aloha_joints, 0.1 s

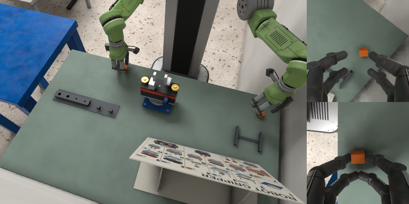R joints 3 -23 32 87 139 119 129, 388 -216 821, 0 0 -100, 99 13 0, 17, tips 19 -16 146, 18 17 146, -18 6 142, -18 -5 142. L joints 29 -3 37 69 135 128 46, 455 401 880, 1 0 -100, -51 86 -1, 38, tips 18 27 146, 18 -27 146, -18 -27 147, -18 27 147. Torso joints 800. Base. Camera 933 111 1603, -46 -15 -88, -30 95 -1
[0.502, -0.049, 0.645, 1.201, 2.351, 2.232, 0.811, 0.30, 0.018, 0.027, 0.146, 0.018, -0.027, 0.146, -0.018, -0.027, 0.147, -0.018, 0.027, 0.147, 0.059, -0.395, 0.566, 1.520, 2.430, 2.084, 2.243, 0.14, 0.019, -0.016, 0.146, 0.018, 0.017, 0.146, -0.018, 0.006, 0.142, -0.018, -0.005, 0.142, 0.800, 0.000, 0.000, 0.000]

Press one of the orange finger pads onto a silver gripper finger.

[0.532, 0.050, 0.571, 1.119, 2.392, 2.159, 0.851, 0.30, 0.018, 0.026, 0.146, 0.018, -0.027, 0.146, -0.018, -0.027, 0.147, -0.018, 0.027, 0.147, 0.059, -0.398, 0.565, 1.523, 2.431, 2.082, 2.244, 0.02, 0.019, 0.000, 0.139, 0.018, -0.006, 0.136, -0.018, -0.005, 0.136, -0.018, 0.006, 0.136, 0.800, 0.000, 0.000, 0.000]
